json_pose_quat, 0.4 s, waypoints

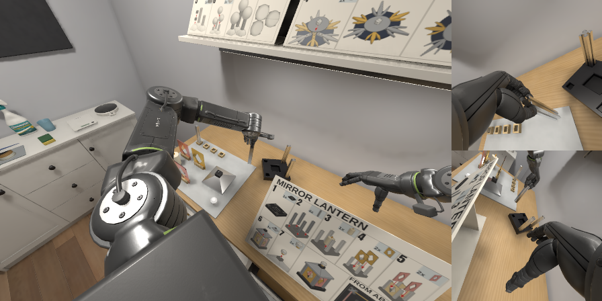R 579 0 241, 0 0 -100, 20 98 0, 81, tips 13 -10 103, 18 89 104, 3 90 105, -11 90 102, -24 88 86. L 545 414 181, 0 0 -100, -79 -61 0, 13, tips 13 -26 104, 18 -51 105, 3 -52 105, -11 -46 103, -24 -47 92. Base. Head 52 44. Camera 106 67 665, 45 57 -69, 78 -62 0
{"right": {"position": [0.579, 0.000, 0.241], "rotation": [0.001, -0.102, -0.995, 0.002], "gripper": 0.081, "thumb": [0.013, -0.010, 0.103], "index": [0.018, 0.089, 0.104], "middle": [0.003, 0.090, 0.105], "ring": [-0.011, 0.090, 0.102], "little": [-0.024, 0.088, 0.086]}, "left": {"position": [0.545, 0.414, 0.181], "rotation": [0.001, -0.898, 0.440, 0.002], "gripper": 0.013, "thumb": [0.013, -0.026, 0.104], "index": [0.018, -0.051, 0.105], "middle": [0.003, -0.052, 0.105], "ring": [-0.011, -0.046, 0.103], "little": [-0.024, -0.047, 0.092]}, "base": [0.000, 0.000, 0.000], "head": [0.900, 0.761]}

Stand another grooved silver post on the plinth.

{"left": {"position": [0.574, 0.323, 0.181], "rotation": [-0.001, -0.925, 0.381, 0.000], "gripper": 0.001, "thumb": [0.014, -0.039, 0.100], "index": [0.017, -0.043, 0.102], "middle": [0.003, -0.047, 0.103], "little": [-0.023, -0.047, 0.092]}}
